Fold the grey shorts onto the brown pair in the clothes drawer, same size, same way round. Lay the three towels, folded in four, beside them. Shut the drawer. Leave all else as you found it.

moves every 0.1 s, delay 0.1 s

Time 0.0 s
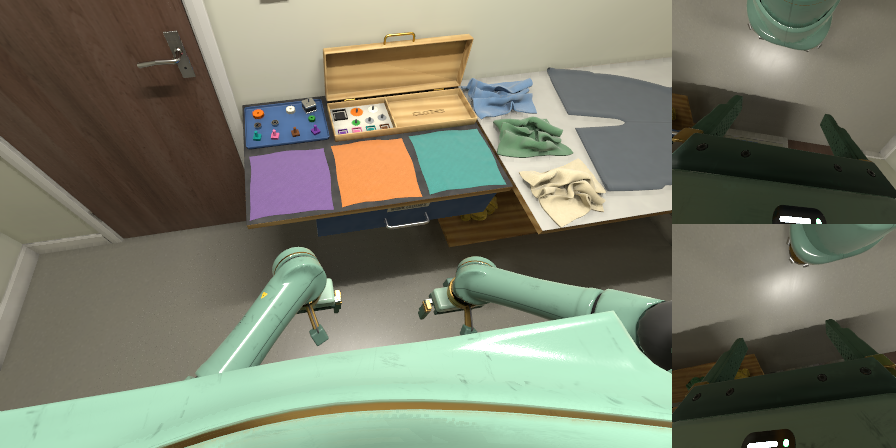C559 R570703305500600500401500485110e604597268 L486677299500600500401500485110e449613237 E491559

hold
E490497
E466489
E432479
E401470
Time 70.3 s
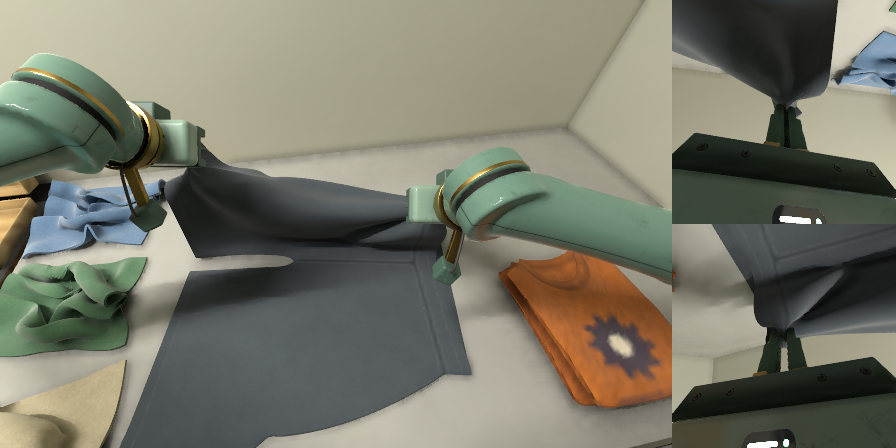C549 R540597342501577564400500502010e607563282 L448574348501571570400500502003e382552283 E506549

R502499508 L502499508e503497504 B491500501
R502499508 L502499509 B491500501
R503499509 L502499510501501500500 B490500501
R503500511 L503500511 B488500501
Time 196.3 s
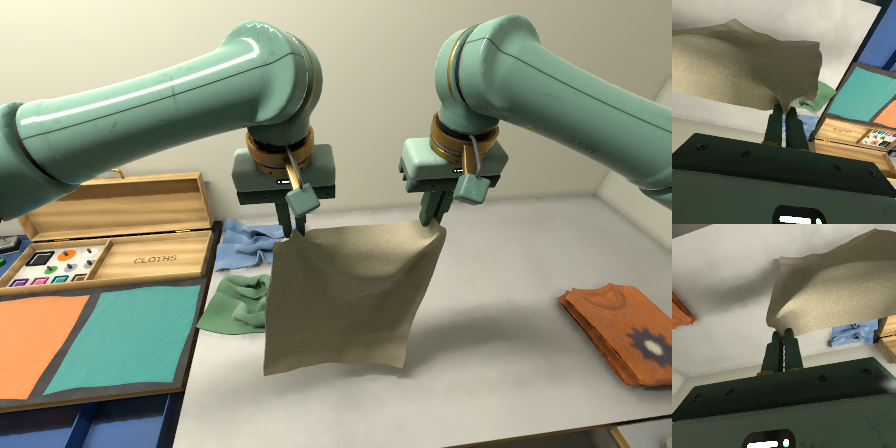C541 R535576340498599517401500489004e600545304 L487576334499599517401501489007e422537299 E494540

B499453500
B499455501
L498500500 B500460501
B500467500
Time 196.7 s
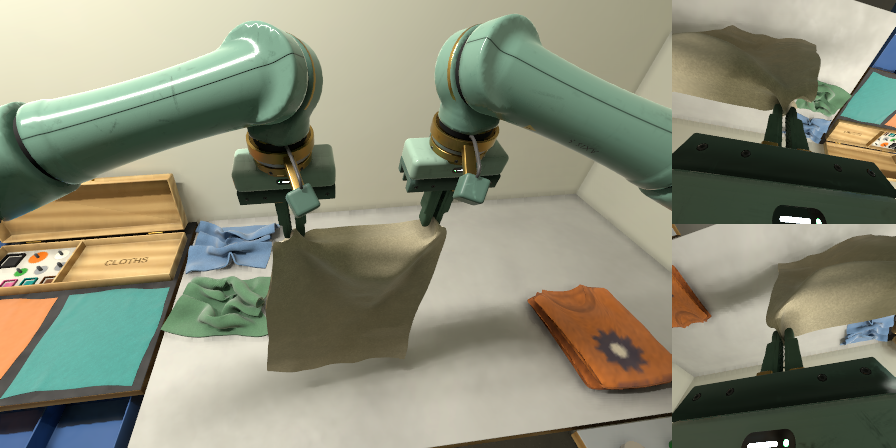C541 R535576340497598517401499489004e599545304 L487576335499599517401501489007e421537299 E494540

B500477500
B500488500
hold
hold
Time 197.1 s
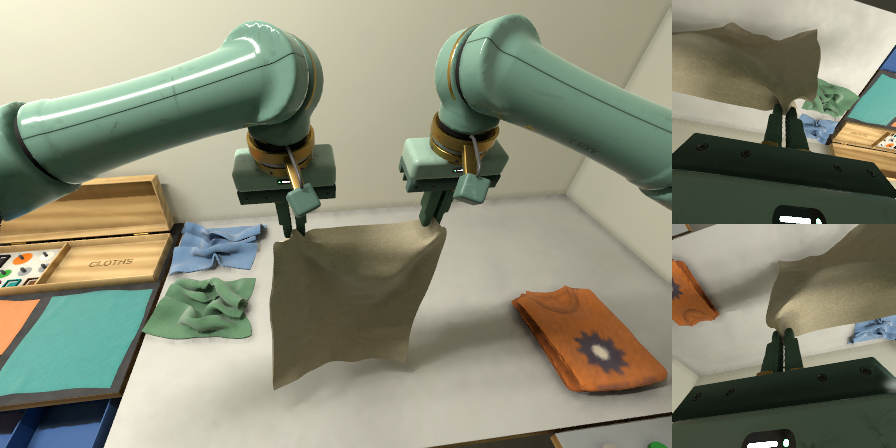C541 R535576340497598517401499489004e600545304 L487576335499599517401501489007e421537299 E494540

hold
hold
R501500500500500500500 L501499500500500500500
R499499502 L499499502
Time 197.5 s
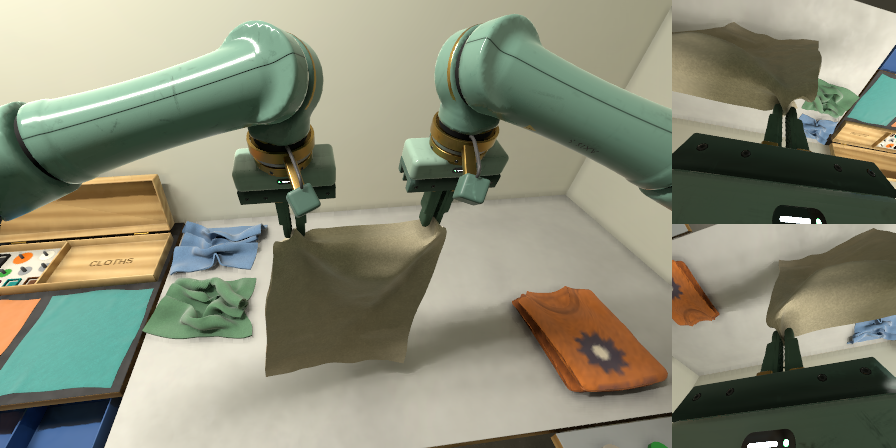C541 R535576340497599517401499489004e600545304 L487576335499599517401501489007e421537299 E494540

R496499518501500500500 L493500519501500500500
R493499538502500500500 L488501539502500501500
R492501547503501500500 L487503547502500501500
R493503547e472510511 L487505546503500501500
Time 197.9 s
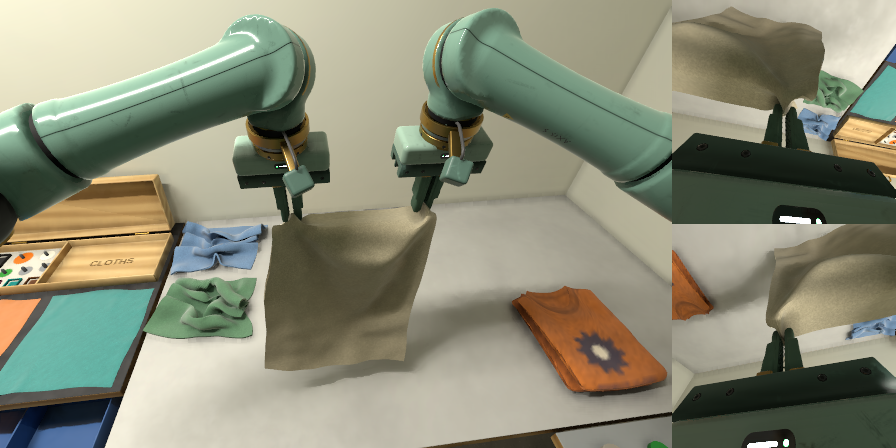C541 R532576353497598518401499489004e592546307 L484576348499598518401501489007e425539299 E494540

R495505540504500499500e473513509 L487506540503500501500
R496506535505500499500 L488507535503501501500
R497508532504501499500 L490508532504501502500
R498510529504501499500 L490511529504500502500
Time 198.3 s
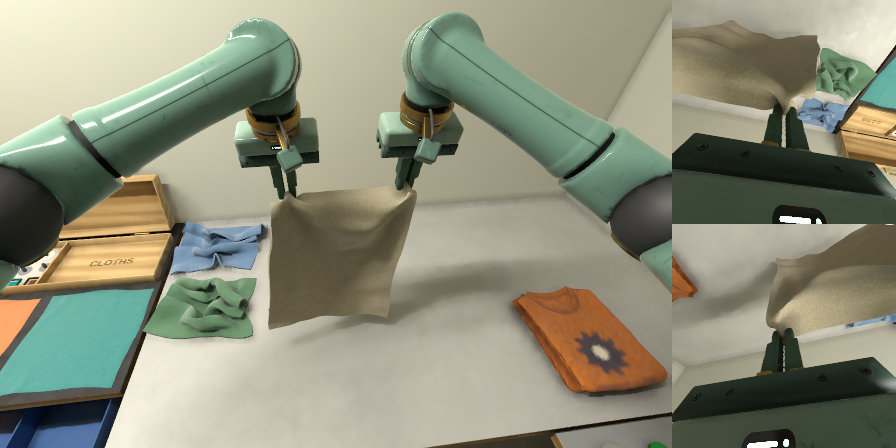C541 R529579369496598521401498489004e581551311 L480579364499598522400501490007e432543301 E494540

R499512524504501499500 L491514524504500502500
R500513518504501499500 L492514518
R503513503 L495514503
R505512487 L497513487
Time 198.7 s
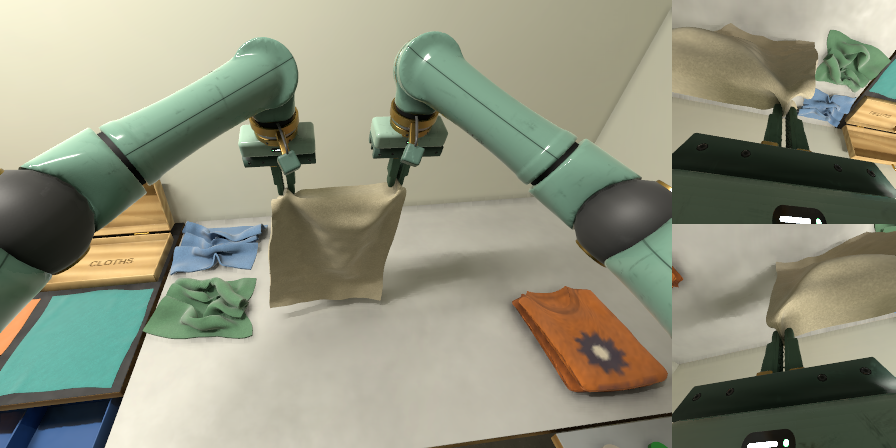C541 R528585375496597525401498490004e577554311 L479584370499597525400501490007e435546301 E494540

R506512478 L498512478e479516496
R505512476500500498500 L497513476
R505513477 L497514477
R506512478 L498514477
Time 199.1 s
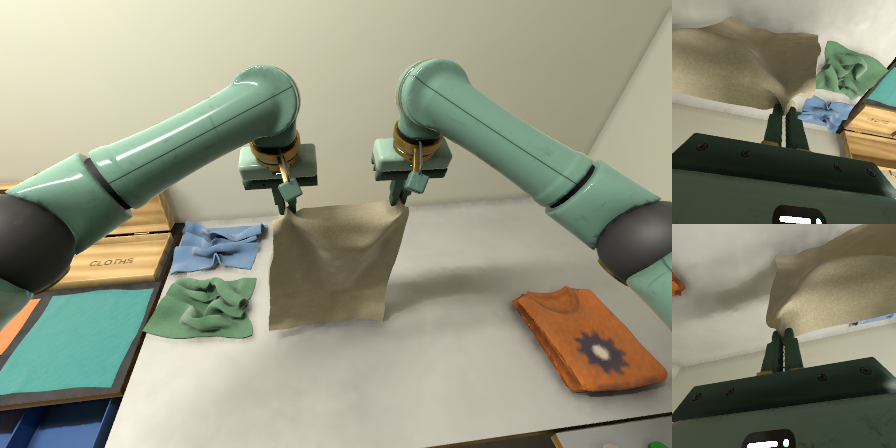C541 R529589366496596526401499489004e585559308 L480589361499597526400501490007e427551300 E494540

R506513477 L498513477
R506512477e514510492 L498513477
R505515477 L498515477
R505517478 L498518477
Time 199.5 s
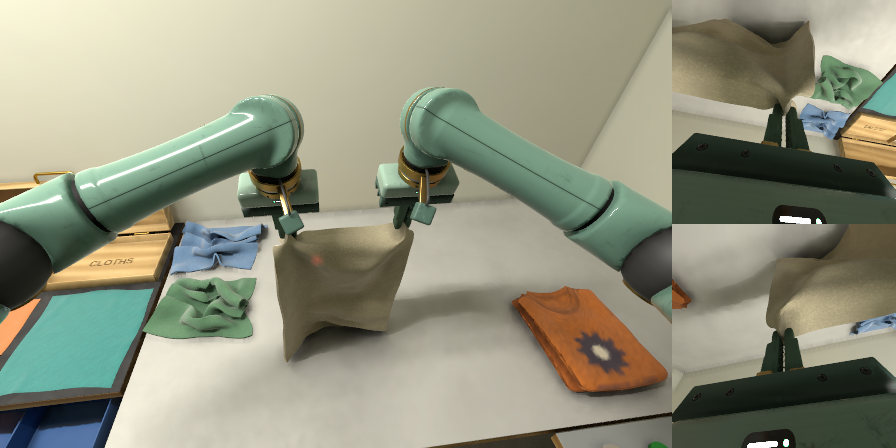C541 R530595356496596526401499489004e591563305 L481595351499597526400501490007e422555298 E494540

R505518478 L498519477
R505518478 L498519477
R505518478 L498518478
R506518478 L498519477
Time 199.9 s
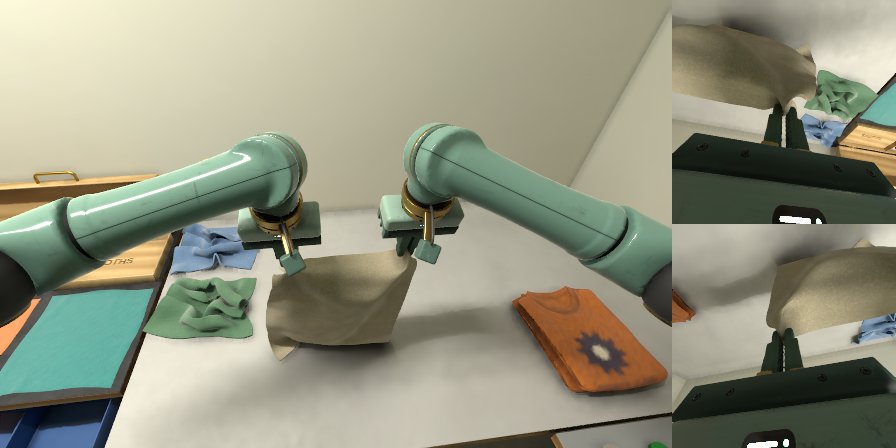C541 R531603346496597526401499489004e596567301 L482602341499597526400501490007e418559296 E494540

R506518478 L498519477
R506518478 L499519477
R505518478 L499519478
R505518478e508512489 L498519477
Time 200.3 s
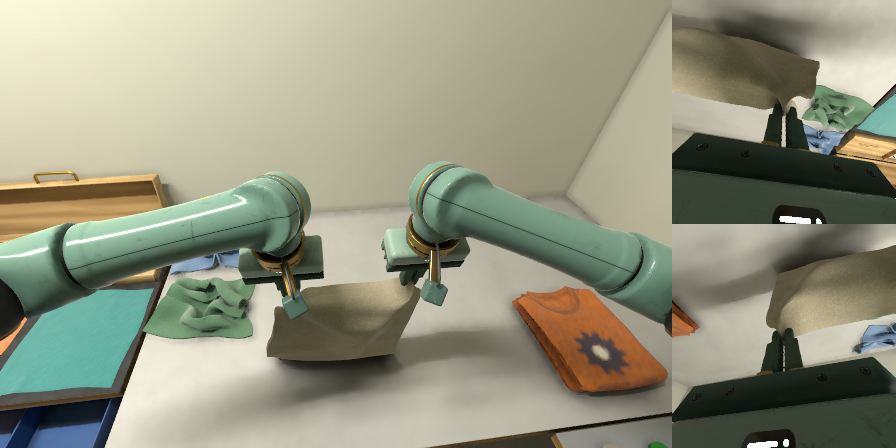C541 R532611335496597526401498489004e601571297 L483611330499597525400501490007e415563294 E494540

R505519478 L498519477
R505518478 L499519477e496514494
R506518478 L499519477
R505518478 L499519477
